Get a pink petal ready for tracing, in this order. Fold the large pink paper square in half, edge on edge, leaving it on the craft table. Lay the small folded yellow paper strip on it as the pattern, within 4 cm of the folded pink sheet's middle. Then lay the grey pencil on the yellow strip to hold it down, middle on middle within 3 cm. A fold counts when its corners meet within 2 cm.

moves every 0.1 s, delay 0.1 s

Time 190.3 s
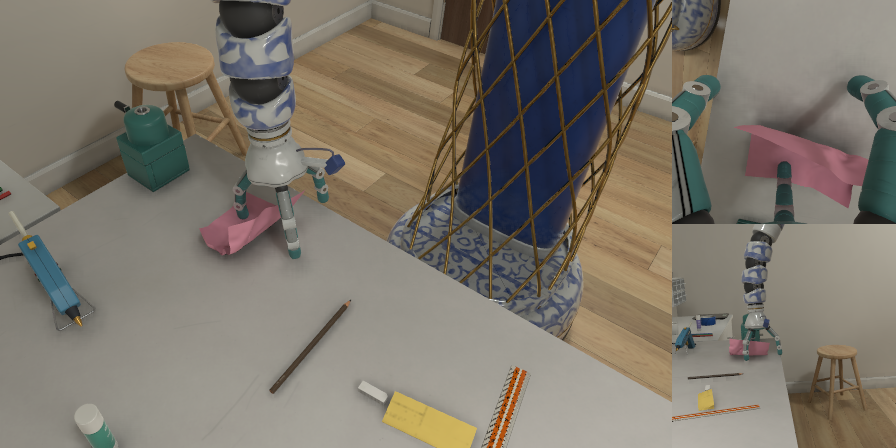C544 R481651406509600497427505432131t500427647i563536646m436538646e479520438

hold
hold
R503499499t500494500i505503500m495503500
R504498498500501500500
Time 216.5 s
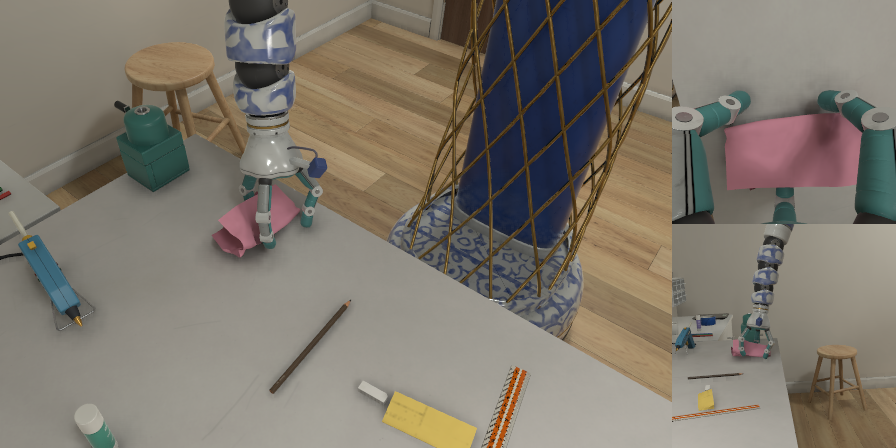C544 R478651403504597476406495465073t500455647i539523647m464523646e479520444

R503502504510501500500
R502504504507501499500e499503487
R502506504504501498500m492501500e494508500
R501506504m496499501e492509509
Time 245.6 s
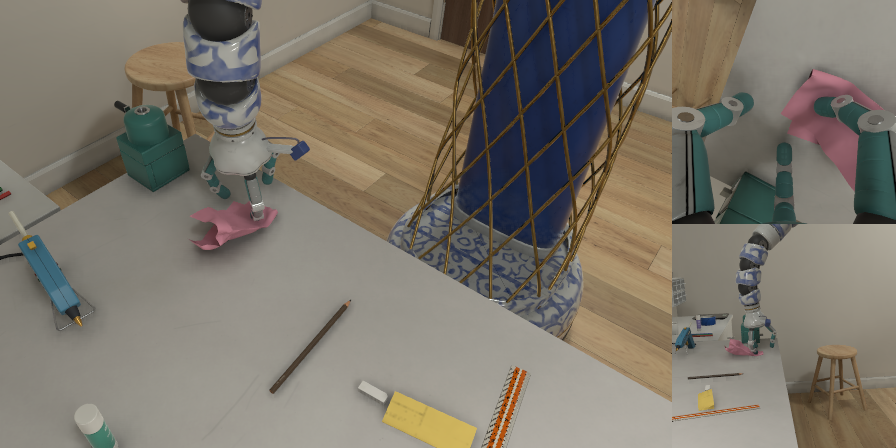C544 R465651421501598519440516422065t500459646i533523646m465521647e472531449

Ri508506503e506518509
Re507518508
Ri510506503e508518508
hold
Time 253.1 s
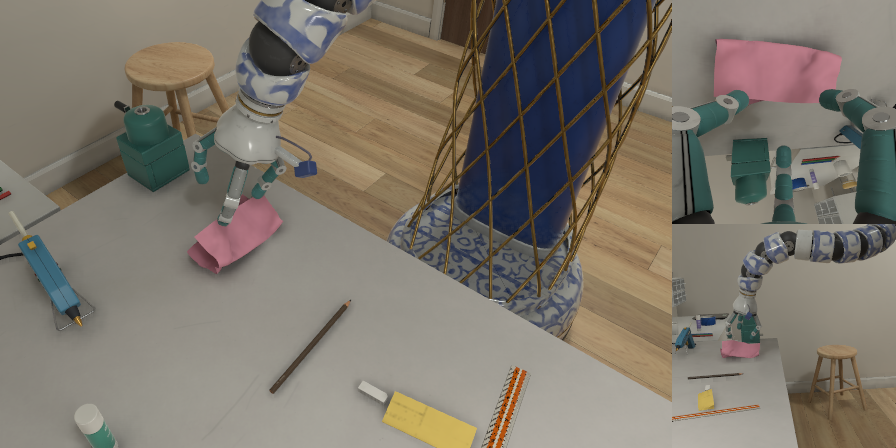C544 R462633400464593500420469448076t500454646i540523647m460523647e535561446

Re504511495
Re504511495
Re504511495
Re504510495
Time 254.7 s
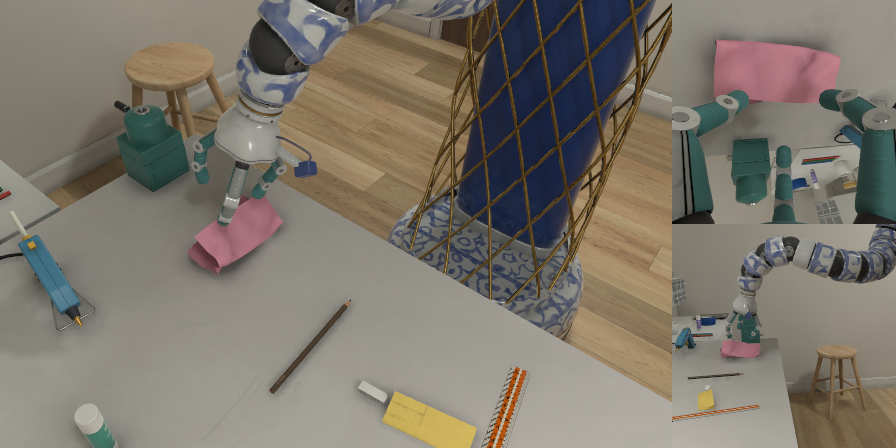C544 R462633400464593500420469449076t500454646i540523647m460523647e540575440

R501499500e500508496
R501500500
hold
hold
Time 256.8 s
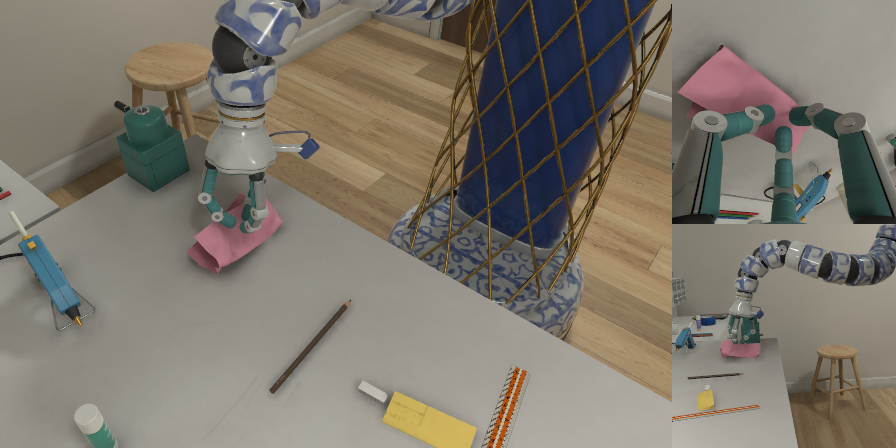C544 R466639392492597479465478409022t500479645i516509644m485508644e527574443

R503507494502481495500
R502513495501485493500
R500520497500491491500
R500523499500495491500
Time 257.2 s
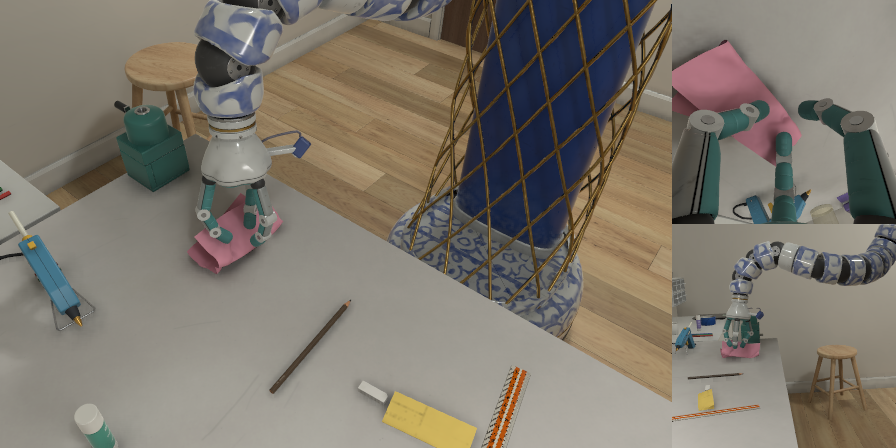C544 R467642390502598481484482403033t500475647i521512646m479512647e519575443

R499521501501498492500
R500517500502499494500
R501514500504499495500
R501511500504499495500
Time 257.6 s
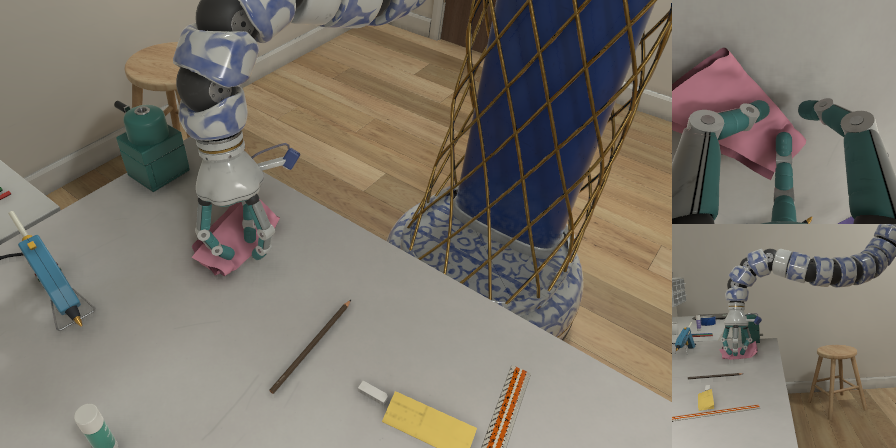C544 R467649390512598483487484402033t500475647i521513646m479512647e509578445

R501509500503499495500e480513498
R501507501e487513498
Re494511497
R501503500m499499500
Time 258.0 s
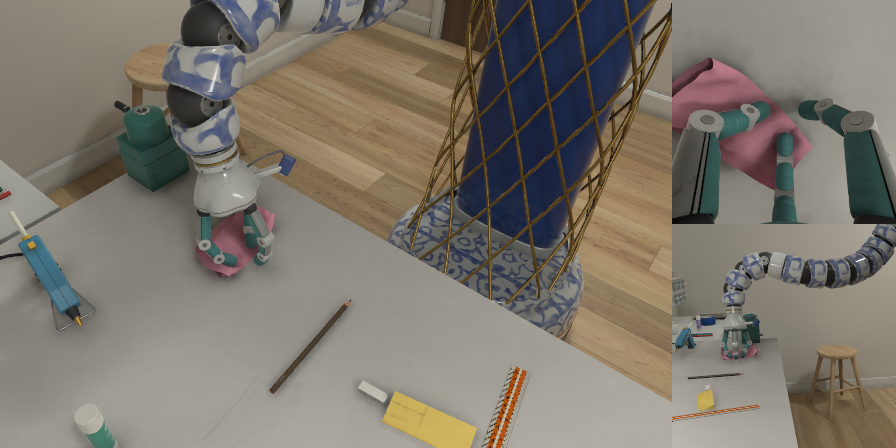C544 R467652390517598487487489401033t500476646i521513646m479513646e502581445

R501503500500500500500
Rt500498501
Rm498498501
hold
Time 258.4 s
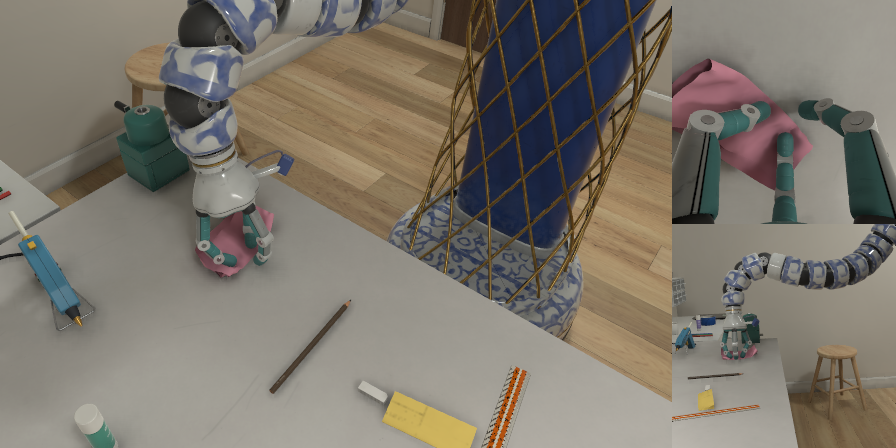C544 R467652390517598487487489401033t500476646i521513646m479513646e501581445

R501499500500500502500t500497501
R502493500500501504500t500497502m497498501
R505482499501501507500m497498501
R511469498502501509500
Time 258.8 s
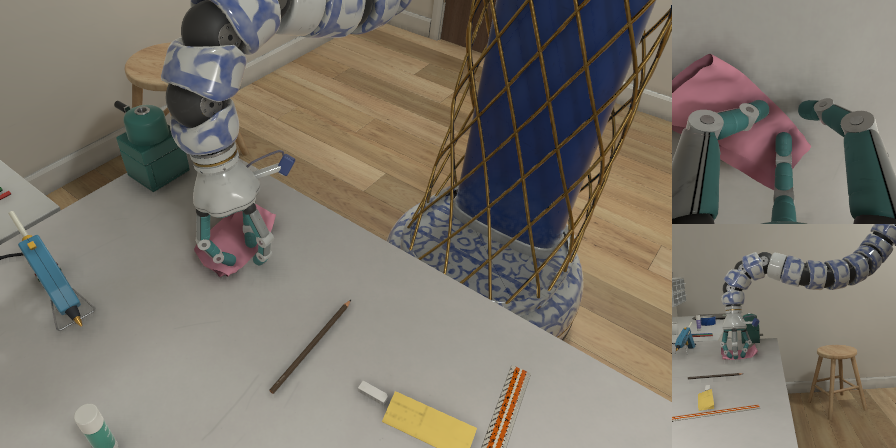C544 R467651390515598488487489401035t500474647i521513646m478512647e503581445

R515460499505501511500t500501499m500501500
R516456502510501511500m501501500
R513463504512501509500
R508476503509500506500t500501500
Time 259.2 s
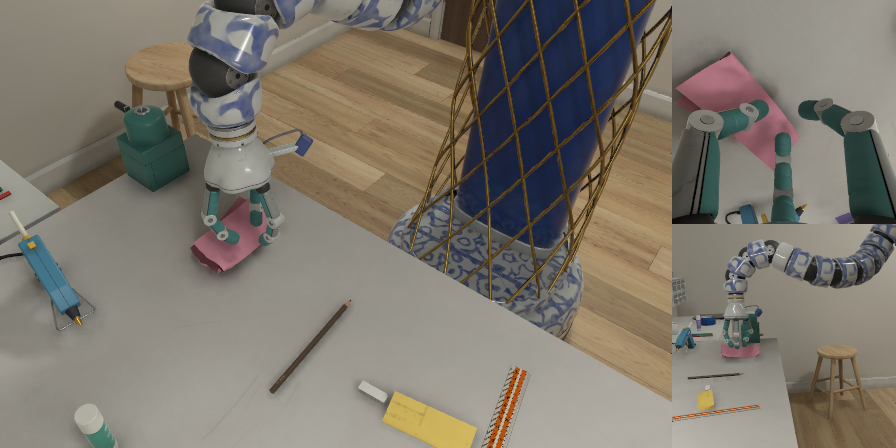C544 R470639390504600493487494401035t500474647i521513646m477512647e515577439

R504488502
hold
hold
hold
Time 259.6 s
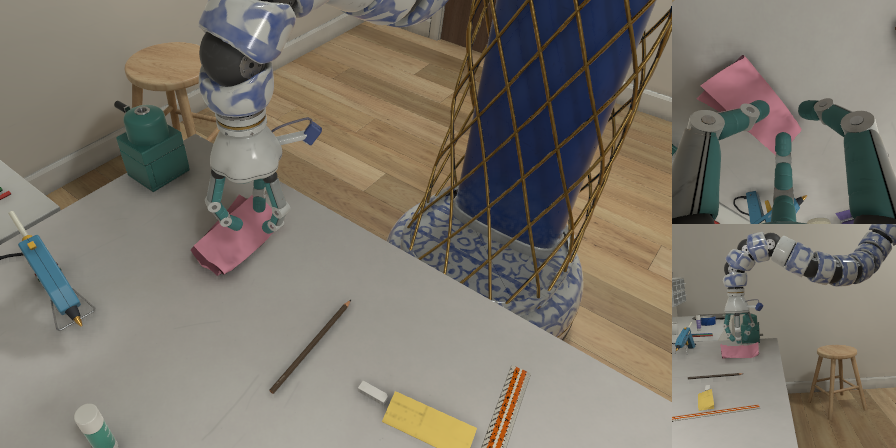C544 R472635391500600499487500401034t500475647i521513646m478512647e519574436

R501497519499507497500t500494500i505503500m496503500
R500496536498513495500t500483500i515509500m486509500
R501497543498516493500t500476500i521512500m479513500e511487517
R503501539498515494500e509489516
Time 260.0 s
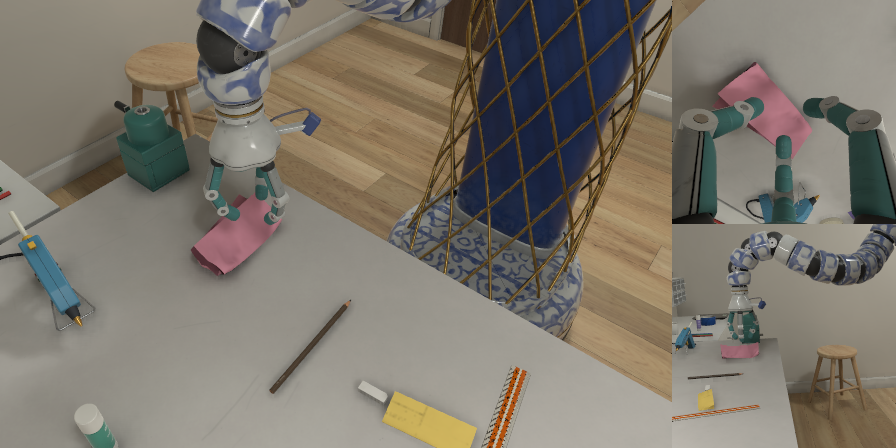C544 R471634397503600498479498402052t500465647i529517647m471517647e520572438

R504504530498513495500e507495513
R505506519499509496500e505501507
Ri502501500e503503504
hold
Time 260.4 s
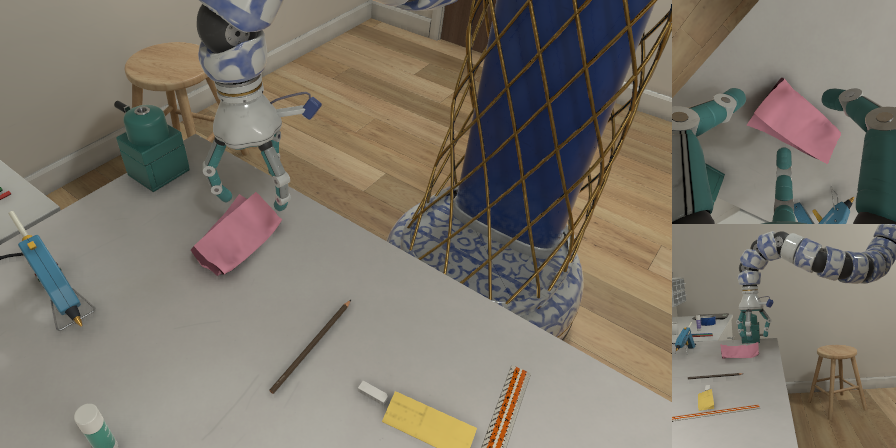C544 R472635407508600494466497406083t500451647i542525647m457525647e524570442

hold
R501500500500500500500
hold
hold
hold
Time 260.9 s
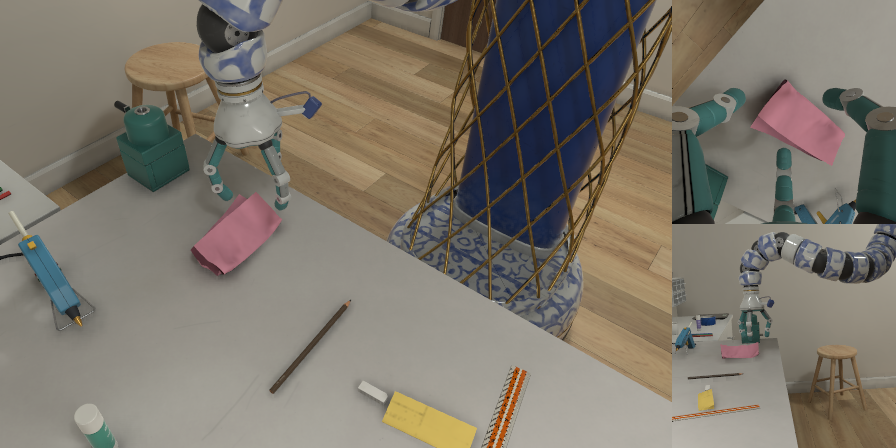C544 R472635408509599494465498406084t500450647i543525647m457525647e523571443

hold
R501500500
hold
Re499496502
Re498492503
Re499490504
R502500500e498491505
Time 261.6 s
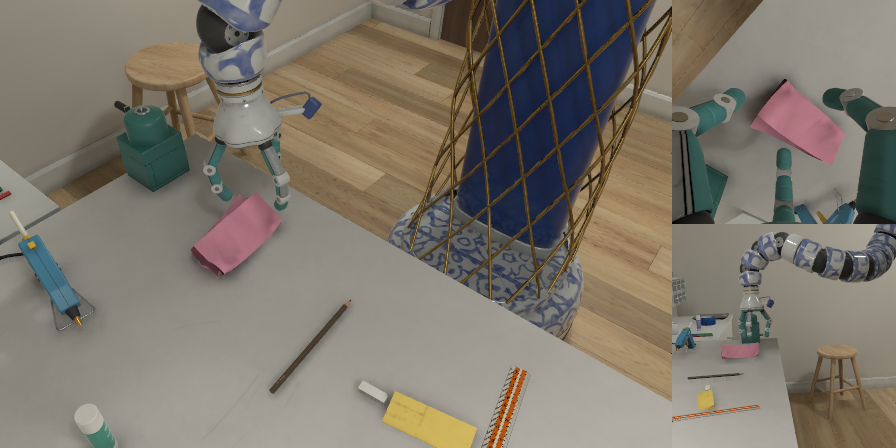C544 R472635407508599494465498406084t500450647i543525647m457525647e523569443

Re498490506
Re498489506
Re498490506
Re498490506
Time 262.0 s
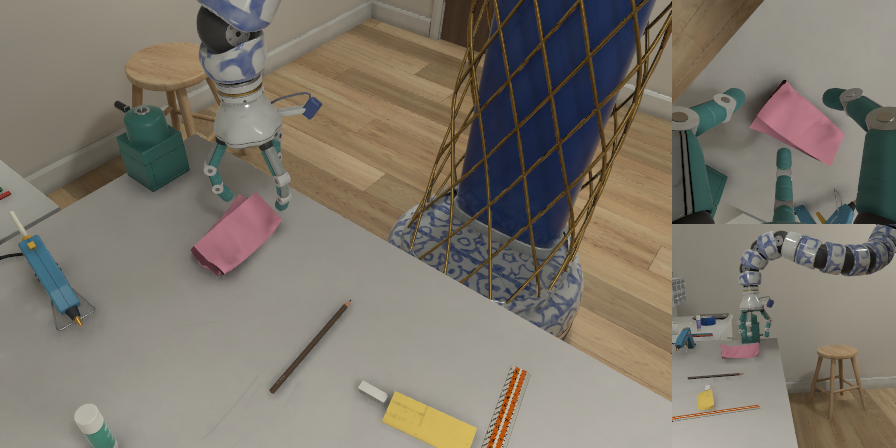C544 R472635407509599495466498406084t500450647i543525647m457525647e523566445

Re498490505
Re498488505
Re497488505
Re498489504
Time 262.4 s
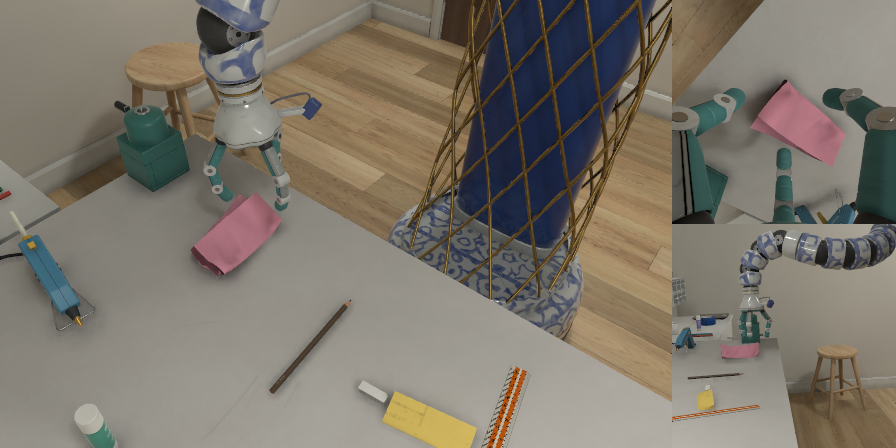C544 R472636408509599495465498406084t500450647i543525647m457525647e522563447

hold
R500497501
R501498500
hold
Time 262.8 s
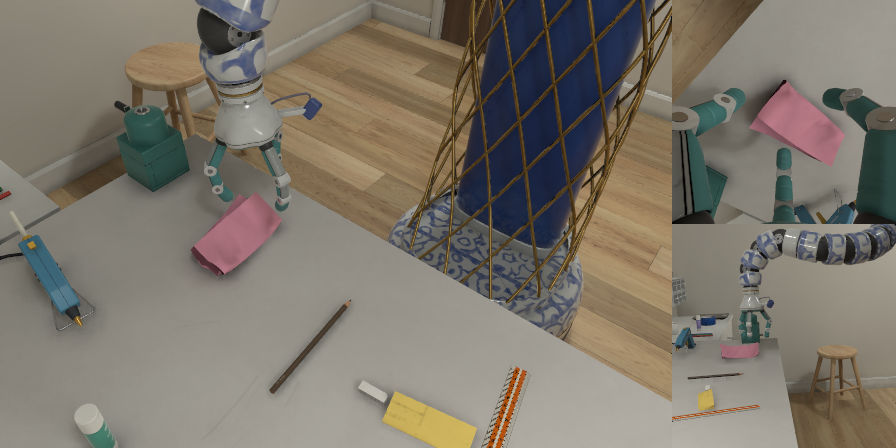C544 R472636407509599495466498406084t500450647i543525647m457525647e521560448

hold
R502497505500502499500
R503496510500504497500
R504499513499507496500e501506507
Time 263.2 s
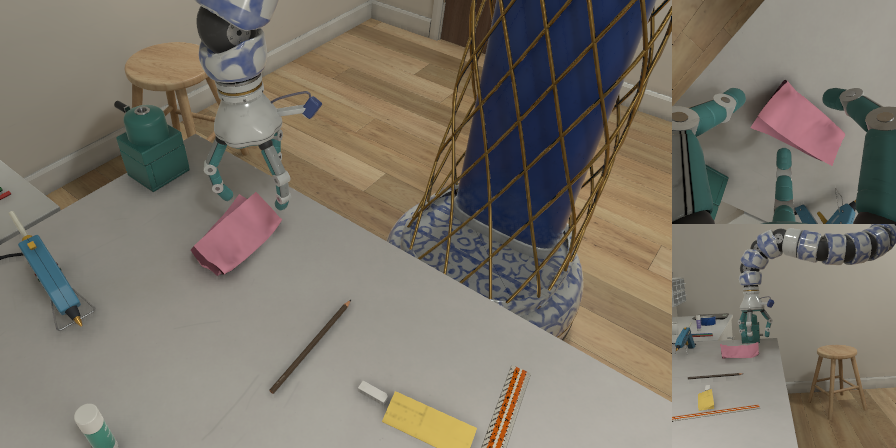C544 R472635409510599494464498407084t500450647i543525647m457525647e521560448

R504502513498510496500
R505506511498511497500
R506508510498511497500
R505513508499508498500
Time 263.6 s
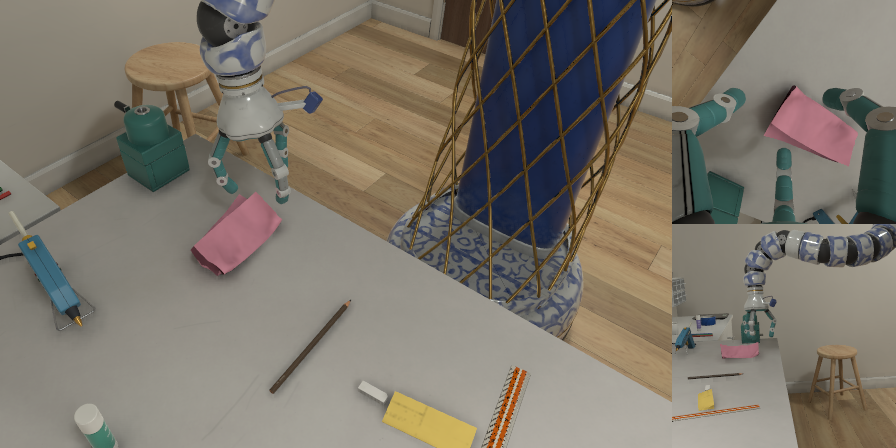C544 R473636412513599491455498411084t500450647i543525647m457525647e522562450

R504517506
R503520504
R503520504
R503519504
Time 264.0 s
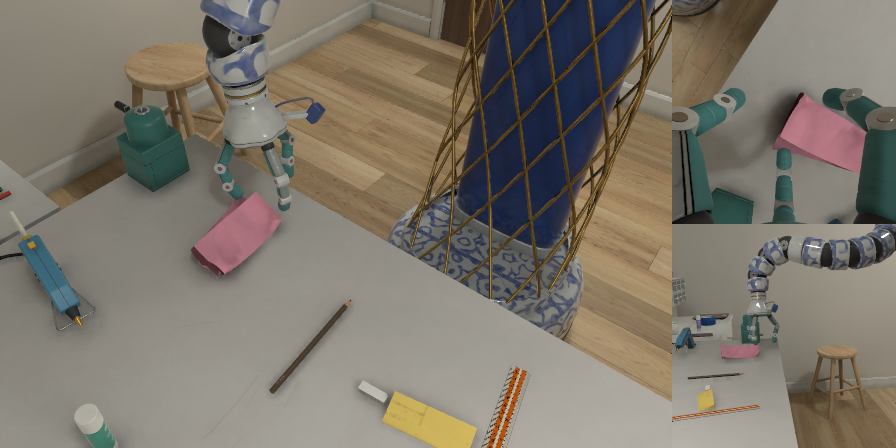C544 R474642414514599490450498413084t500450647i543525647m457525647e522565452

R504517505
R504516505
R504514505499500500500
R503511503
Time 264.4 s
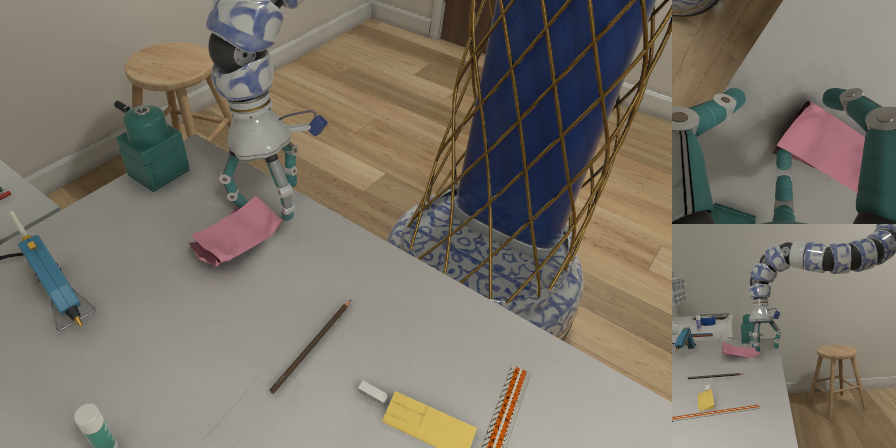C544 R475649416514599490450498413084t500450647i543525647m457525647e523570455

R502508502
R501504501500500500500
hold
hold
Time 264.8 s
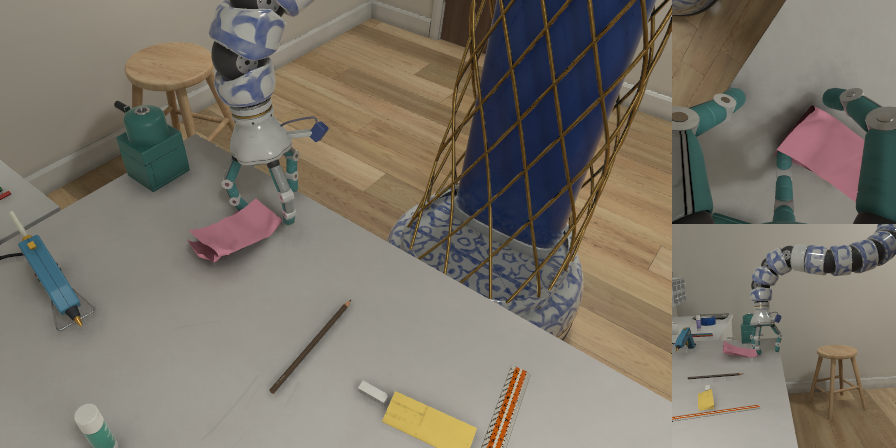C544 R476651416514598489450498413083t500450647i543525647m457525647e523571455

hold
R499500499501501498500t500505500i496497500m504497500
R497500498502502495500
R495500498503503495500t500505500i496497500
R495501498504504497500t500504500i496498500m504497500
Rt500501500i499500500m501500500
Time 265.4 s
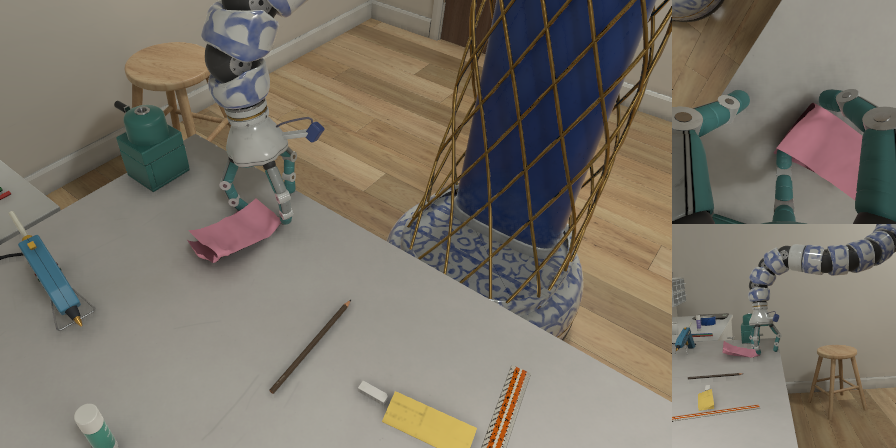C544 R475651416517598491449501414076t500455647i540523647m459523646e519571455

R499501500t500504499i495498499m503498500
Rt500504499i495497499m503498500
hold
R502500500t500499501i501500501m500500501
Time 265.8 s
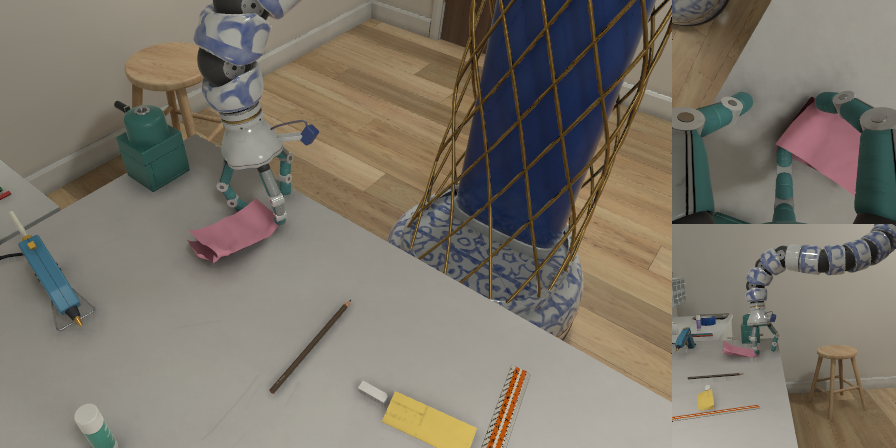C544 R473651415517598493446504416067t500459646i536521646m464521646e516570455

Rt500498501i502501501m498500501
Rm498501501
Rm498501501
Rm497501501
hold
R501501500502500500500
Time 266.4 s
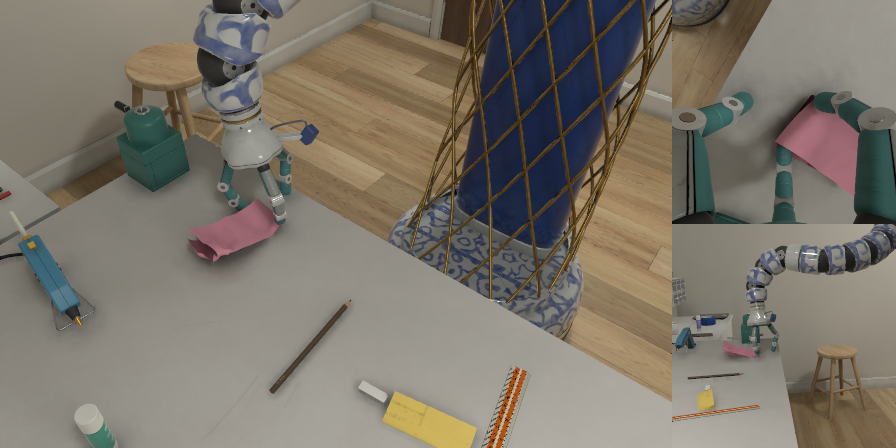C544 R473651415517598493446504416066t500458647i536521647m465520646e516570455

R501502499506500500500
R500502499508501501500m496502501
hold
hold
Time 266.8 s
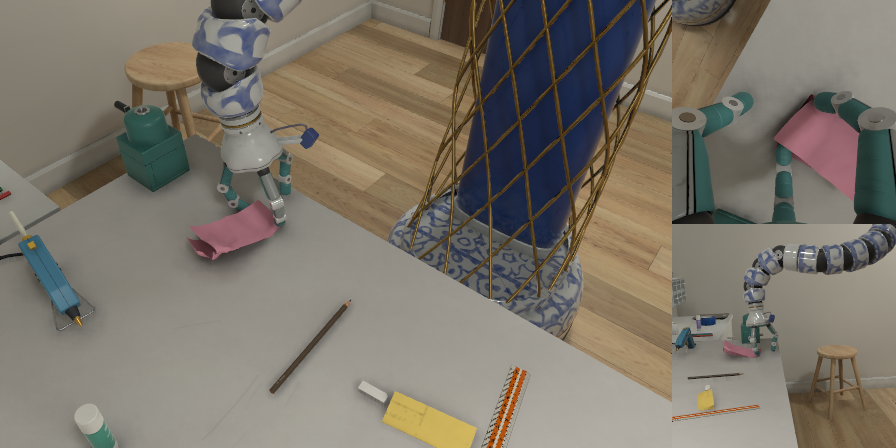C544 R473651415516599499446508416066t500458647i536521647m465520646e515570453

hold
Rm494503502
hold
Rt500504500i497498500m499500501
R499502500503500499500t500504499i496498499m503498500
R498502499507500500500t500504499i496498499
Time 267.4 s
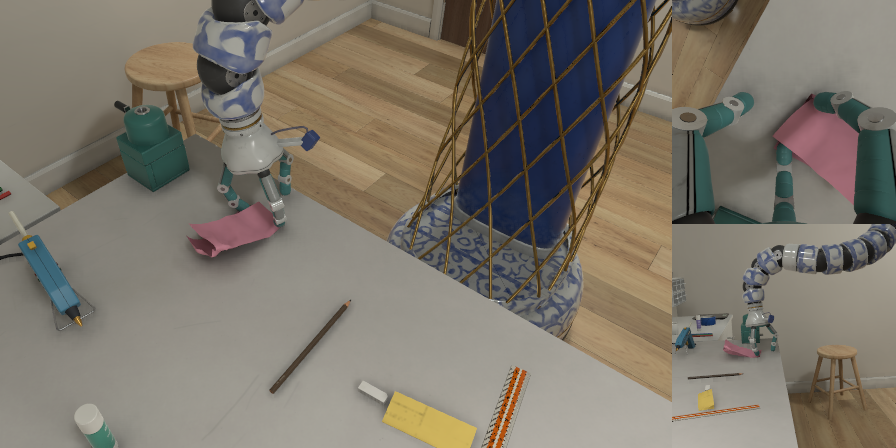C544 R473651415516599501445509417062t500461647i534520647m466520646e514570453

R498502499t500503499i496498499m504497500
Rt500500501i500500501m499500501
hold
R501501502501500499500
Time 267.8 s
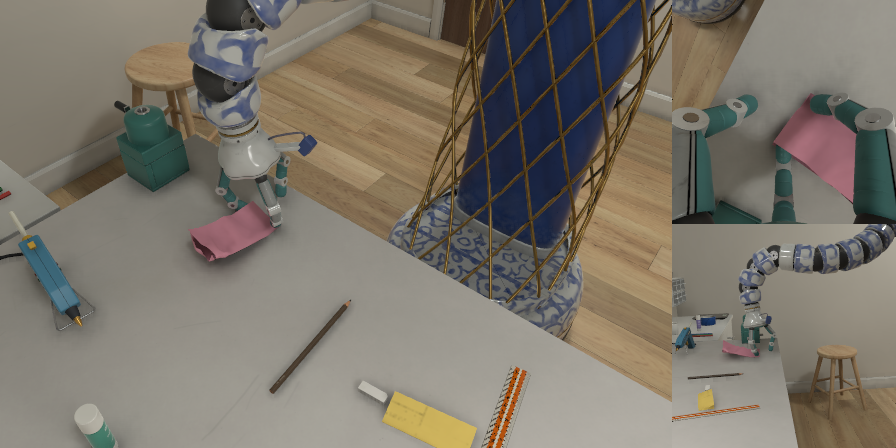C544 R472651415515599506446513417058t500463647i533519646m469517646e512569451

Rm497502501
Rm497502502
R501501501502500501500m496503502
R502501500505500505500t500500499i499500499
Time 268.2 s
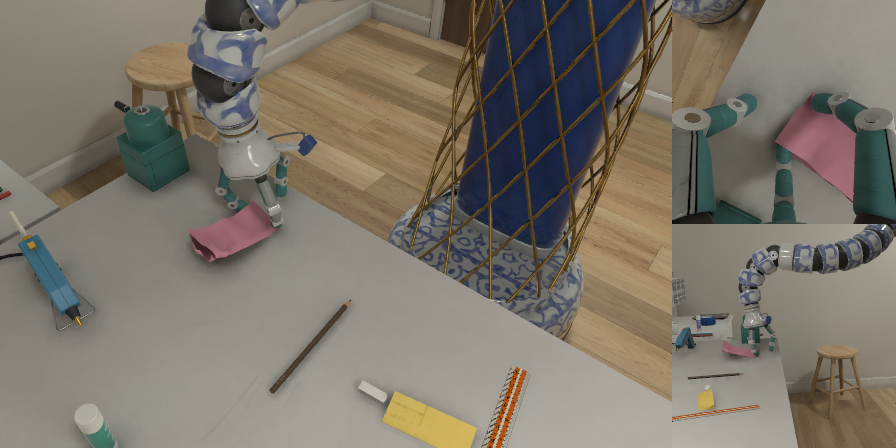C544 R472651415516599507446514417059t500462647i534519647m469518646e511569451

R503502499507499509500
R502501499509499511500m495503501
R501501498508499511500m494503502
R500500499506499507500m495503501
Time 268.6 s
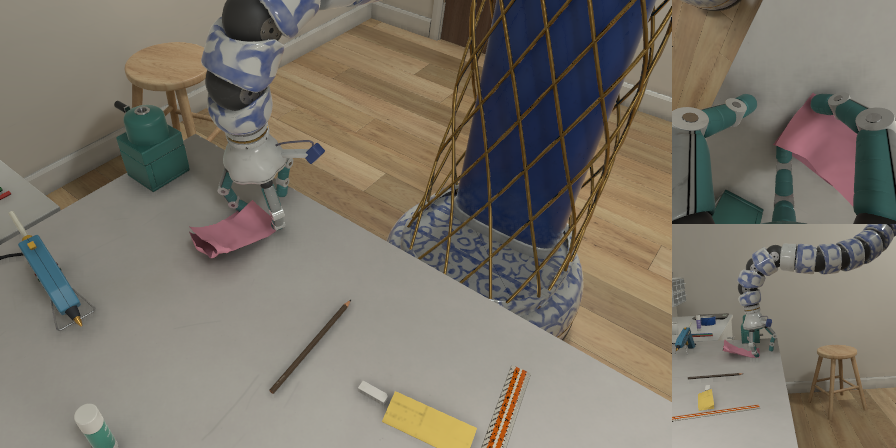C544 R472652415506599514445515418060t500462646i533519646m467519647e515569449

Ri500501501m500500499
Rm503498499
Ri500502502
Ri501503502
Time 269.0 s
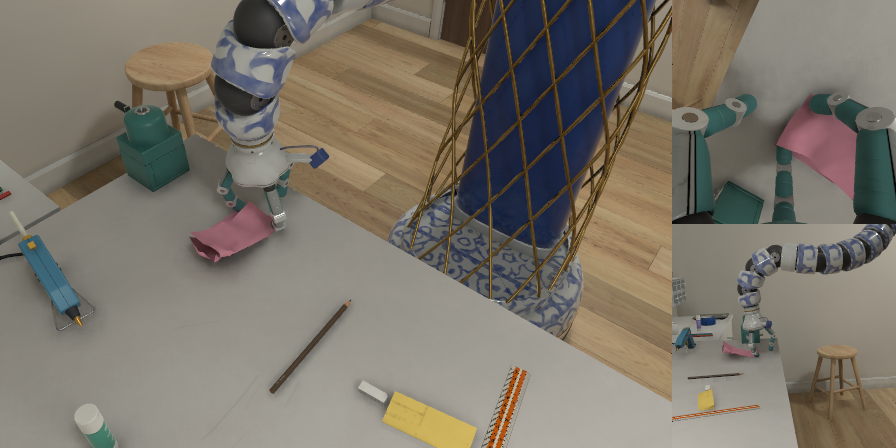C544 R472651414502598517445516418059t500462646i532517646m467519647e517569447

hold
R499501502500500501500t500490500i511509502m492505500
R498500505i513511502
R497500507499500501500i515512501
R497500508498500501500i514512501
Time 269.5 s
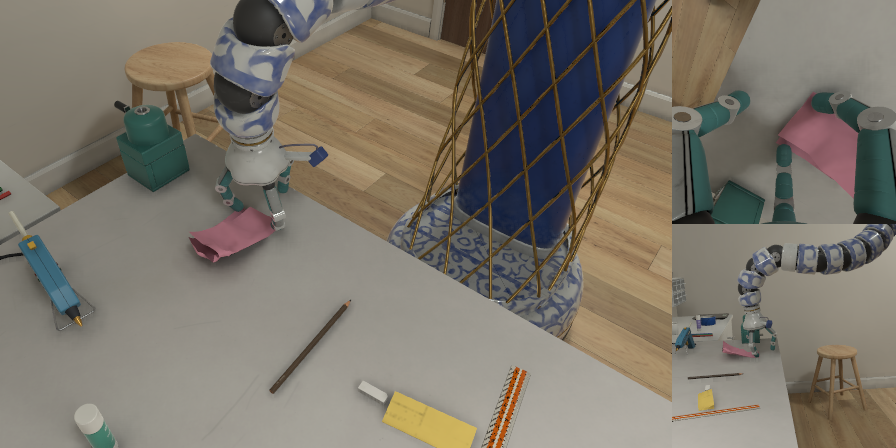C544 R472651415502599516445515418074t500453646i537521646m460523647e518570448

R497500507i513511501
Ri510509501
R501501503501500502500
Ri504504500
